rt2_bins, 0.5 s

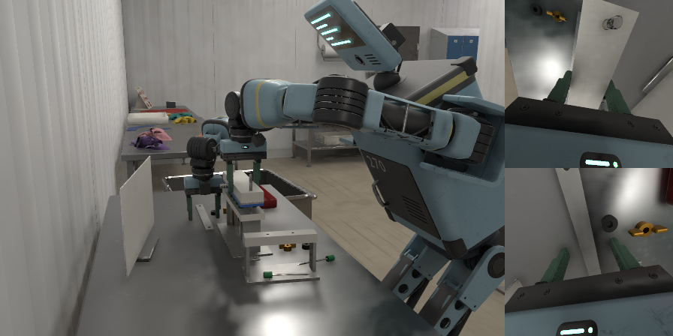R 601 -207 13, 0 -1 -100, -100 -2 0, 72. L 522 11 154, 1 0 -100, 100 1 1, 56. Base. Camera 756 1099 449, -22 -95 -22, -97 23 -1

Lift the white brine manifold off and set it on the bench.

0 128 128 150 128 128 128 88 127 128 146 126 128 126 149 128 128 128
